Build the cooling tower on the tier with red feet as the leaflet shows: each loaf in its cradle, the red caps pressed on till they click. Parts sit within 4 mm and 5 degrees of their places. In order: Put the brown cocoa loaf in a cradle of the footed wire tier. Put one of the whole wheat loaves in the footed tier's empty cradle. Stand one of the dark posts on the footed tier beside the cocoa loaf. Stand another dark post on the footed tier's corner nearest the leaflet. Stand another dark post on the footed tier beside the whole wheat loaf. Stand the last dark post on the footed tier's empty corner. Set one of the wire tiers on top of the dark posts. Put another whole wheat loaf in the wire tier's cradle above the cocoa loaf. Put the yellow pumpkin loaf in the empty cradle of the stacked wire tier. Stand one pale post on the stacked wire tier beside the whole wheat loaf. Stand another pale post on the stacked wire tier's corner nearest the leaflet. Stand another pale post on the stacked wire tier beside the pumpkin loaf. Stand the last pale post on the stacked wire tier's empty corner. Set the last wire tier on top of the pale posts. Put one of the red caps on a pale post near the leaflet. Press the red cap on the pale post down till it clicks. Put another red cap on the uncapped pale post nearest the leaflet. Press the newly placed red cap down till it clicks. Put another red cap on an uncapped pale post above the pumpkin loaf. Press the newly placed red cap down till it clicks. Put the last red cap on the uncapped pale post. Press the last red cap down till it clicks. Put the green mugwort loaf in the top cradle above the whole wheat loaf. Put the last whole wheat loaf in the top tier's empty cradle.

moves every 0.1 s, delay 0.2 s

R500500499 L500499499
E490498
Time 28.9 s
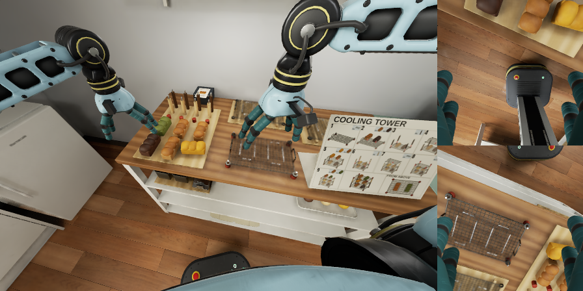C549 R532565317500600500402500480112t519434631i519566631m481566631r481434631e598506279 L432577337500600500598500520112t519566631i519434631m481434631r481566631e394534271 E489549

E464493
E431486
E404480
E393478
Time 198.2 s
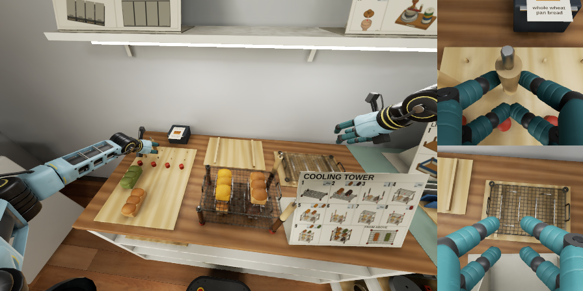C544 R608580347502585553600499498020t518482631i519518631m481518631r481482631e625541244 L415633387506576564599501490014t519514630i519484631m481495627r481506627e388570281 E506544

L554480471500500499500m500509496r500491496
L554481471
L554482470
L555482470e507500510
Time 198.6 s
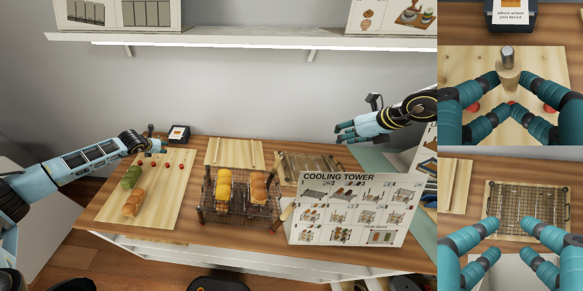C544 R608580347502585553600500498020t518482631i519518631m481518631r481482631e625541244 L433625377506576564599500490014t519514630i519484631m481494627r481506627e386569279 E506544

L555482470
L555482471
L554482470t500488495i500520491m500508496r500492496
L555482470
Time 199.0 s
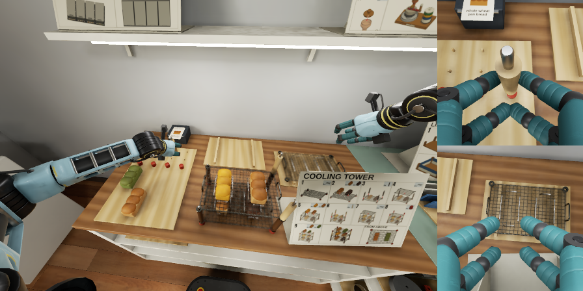C544 R608580347502585553600499498020t518482631i519518631m481518631r481482631e625541244 L451619367507576564599500490014t519514630i519484631m481494628r481506627e389569283 E506544

L554482470
L551483472
L545484475
L537487479
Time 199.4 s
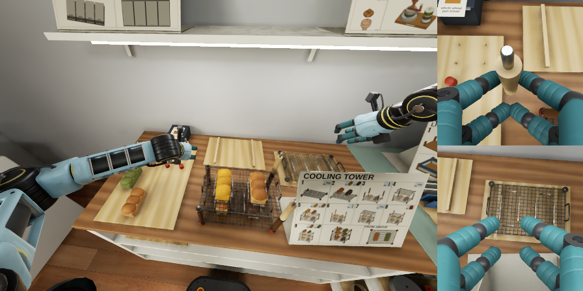C544 R608580347502585553600499498020t518482631i519518631m481518631r481482631e625541244 L470613357507576564599500490014t519514630i519484631m481494628r481506627e396571290 E506544

L528491484
L518494489
L511496493
L505497496
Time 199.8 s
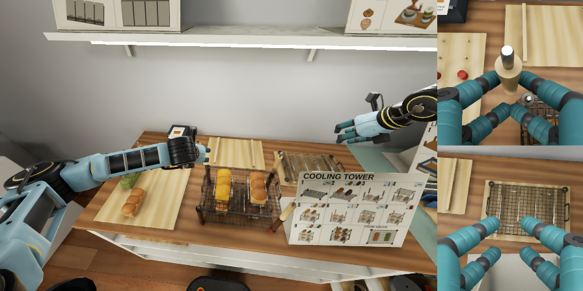C544 R608580347502585553600500498020t518482631i519518631m481518631r481482631e624541244 L481609352507576564599500490014t519514630i519484631m481494628r481506627e404573295 E506544

hold
hold
hold
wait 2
L498500499
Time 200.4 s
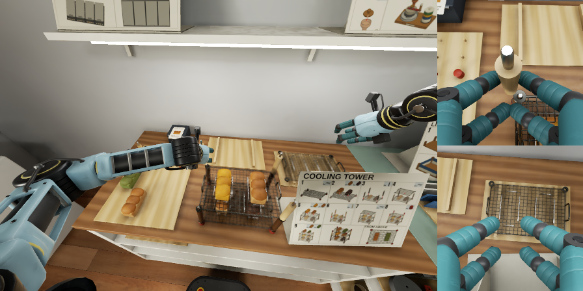C544 R608580347502585553600500498020t518482631i519518631m481518631r481482631e625541244 L483609351507577564599500490014t519514630i519484631m481494628r481506627e405573296 E506544

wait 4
L500500497
L503500496500500501500
L504500495
L505500495
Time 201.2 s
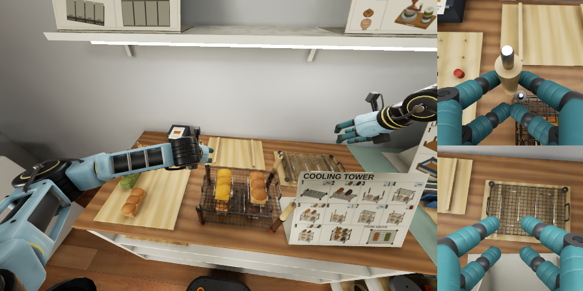C544 R608580347502585553600500498020t518482631i519518631m481518631r481482631e625541244 L483609351507577564599500490014t519514630i519484631m481494628r481506627e405573296 E506544

L505501495501500501500
L505501495
L505501495500500501500
L505501495500500501500
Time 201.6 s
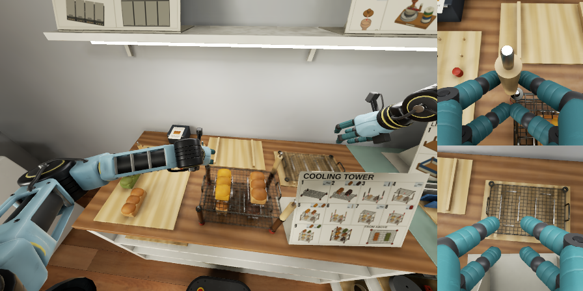C544 R608580347502585553600500498020t518482631i519518631m481518631r481482631e624541244 L485609349506576564599501490014t519514630i519484631m481494628r481506627e407574297 E506544

L503501497
L502502498
L500503499
L499504498
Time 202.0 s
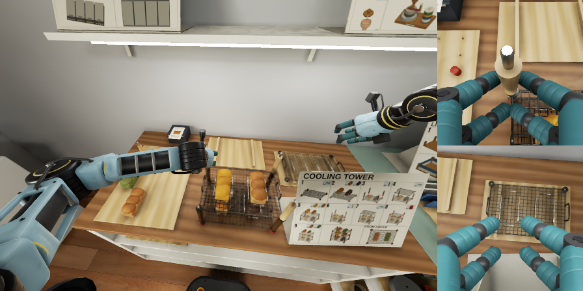C544 R608580347502585553600500498020t518482631i519518631m481518631r481482631e624541244 L486610348505576564599503490014t519514630i519484631m481494628r481506627e409574298 E506544

L499505499
L499505499
L499505499
L499505499
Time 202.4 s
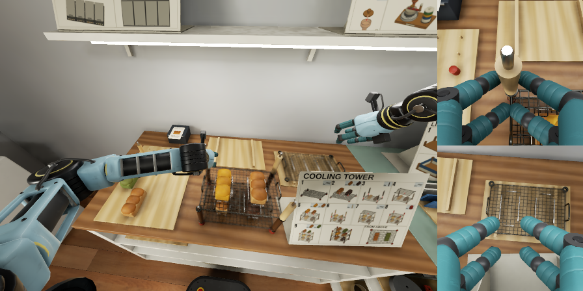C544 R608580347502585553600500498020t518482631i519518631m481518631r481482631e625541244 L487611348505576564599503489014t519514630i519484631m481494628r481506627e409575298 E506544

L498505499
L499505499
L499505499
L499505499
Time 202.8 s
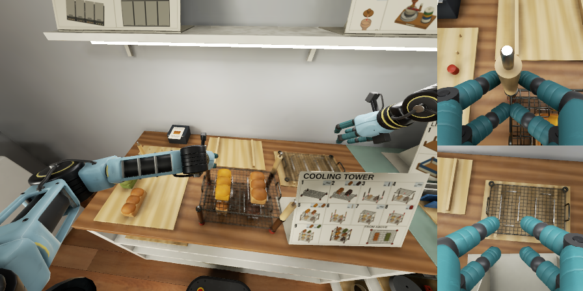C544 R608580347502585553600500498020t518482631i519518631m481518631r481482631e624541244 L487613348505576564599503489014t519514630i519484631m481494628r481506627e409576297 E506544

hold
hold
hold
L499500499t500490497i500518493m500507497r500493497
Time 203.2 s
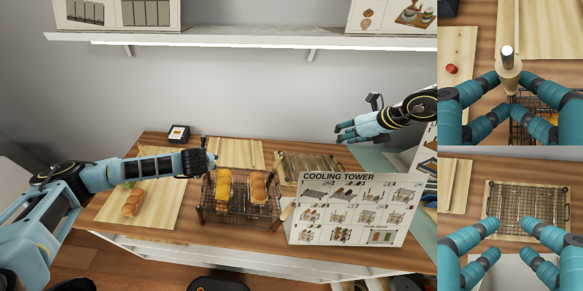C544 R608580347502585553600500498020t518482631i519518631m481518631r481482631e624541244 L487615348505576564599502489014t519514630i519484631m481494628r481506627e409576297 E506544

L499501499t500496499i500508498m500503499r500497499
Lt500501500i500499500m500499500r500501500
Lt500503500i500497500m500497500r500503500
Lt500504500i500496500m500496500r500504500
L499497499t500509500i500492500m500488502r500512502
L499486499t500507500i500494499m500487502r500513502
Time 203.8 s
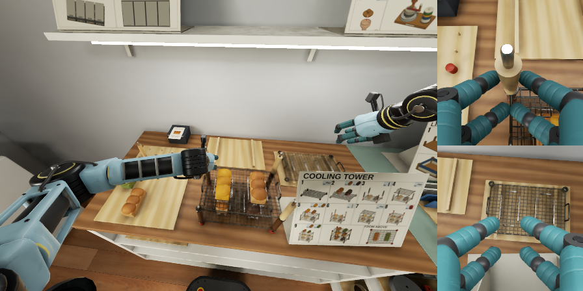C544 R608580347502585553600500498020t518482631i519518631m481518631r481482631e624541244 L487615348505576564599502489019t519517631i519482631m481492628r481508628e409576297 E506544

L499471499t500504500m500488502r500511502
L499454499i500499500r500507502
L497442500m500495501r500504501
L489439503
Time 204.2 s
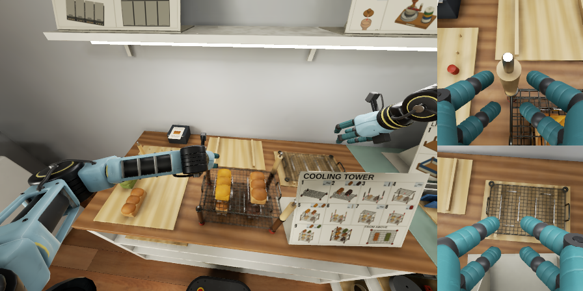C544 R608580347502585553600500498020t518482631i519518631m481518631r481482631e624541244 L486609348505576564599502490032t519524631i519476631m481479630r481521630e409573298 E506544

L478444508r500502500
L463463515
L450485521
L443505524
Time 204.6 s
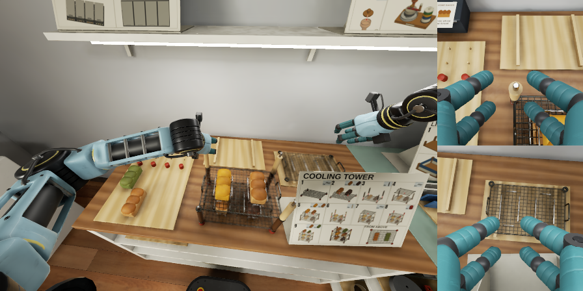C544 R608580347502585553600500498020t518482631i519518631m481518631r481482631e624541244 L482590350505576564599502489033t519524631i519475631m481476631r481524631e405565298 E506544

L441517524500499499500
L442523524
L443526523
L443526523
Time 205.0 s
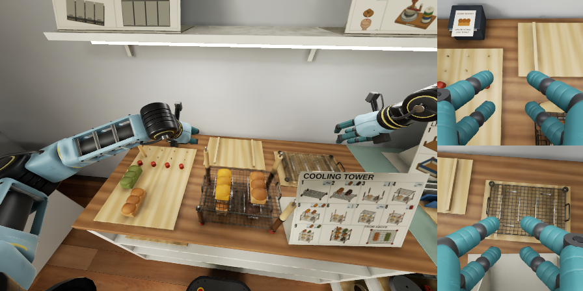C544 R608580347502585553600500498020t518482631i519518631m481518631r481482631e625541244 L464591359505577564599502490033t519524631i519475631m481476631r481525631e392565288 E506544

L443526523
L443526524
L443526524
L443526524
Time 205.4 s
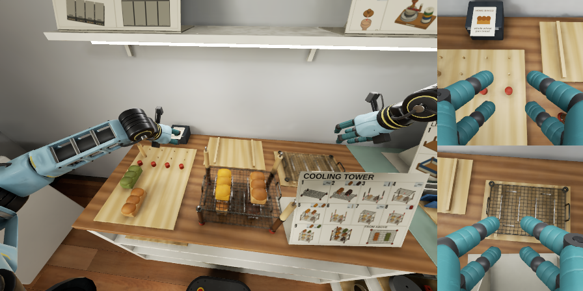C544 R608580347502585553600500498020t518482631i519518631m481518631r481482631e625541244 L444600367505577564599501490033t519524631i519476631m481476631r481525631e385564279 E506544

L443526523500500499500
L443526523
L443526523e500502499
L444526524e503502504
